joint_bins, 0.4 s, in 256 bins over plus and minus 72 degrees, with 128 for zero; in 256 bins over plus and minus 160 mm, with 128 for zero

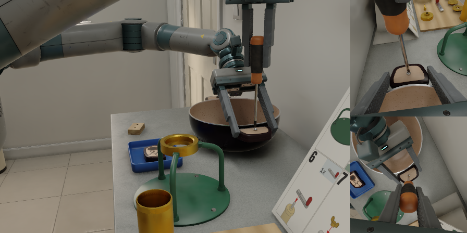R joints 117 10 -104 64 118 -95 1, 691 -41 243, 0 0 -100, 77 -64 0, 29. L joints 90 29 -93 83 -53 49 -50, 692 -35 86, 0 -77 -64, -100 0 0, 81. Torso joints 619. Base. Camera 378 -755 383, 17 93 -32, 98 -19 -4

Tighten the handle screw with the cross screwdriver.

123 129 139 127 119 122 43 0 128 128 128 128 128 128 128 149 127 128 128 128
